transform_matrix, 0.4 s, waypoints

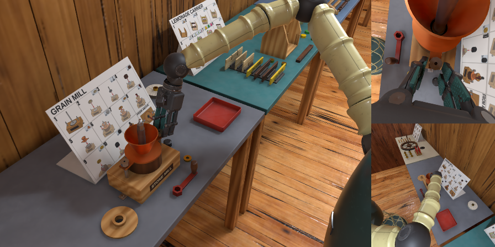R 764 -210 145, 13 28 -95, 91 -42 0, 35. Base. Camera 398 615 903, 25 -73 -63, -95 -33 0
matrix: 0.397 0.909 0.130 0.764 0.863 -0.418 0.283 -0.210 0.311 -0.001 -0.950 0.145; gripper: 0.035
base: 0.000 0.000 0.000

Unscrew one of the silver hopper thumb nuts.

matrix: 0.849 0.452 0.273 0.755 0.428 -0.892 0.144 -0.199 0.309 -0.005 -0.951 0.146
